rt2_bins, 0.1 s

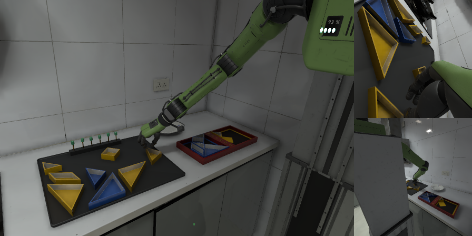R 279 -563 76, -11 -38 -92, 97 -24 -2, 13, tips 15 32 125, 24 61 125, 6 61 125, -10 40 66. Base. Camera 674 220 550, -53 -77 -36, -83 55 6

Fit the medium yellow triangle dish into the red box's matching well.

0 128 128 122 128 128 128 218 128 128 128 128 128 128 128 128 128 128 128 128 128 128 128
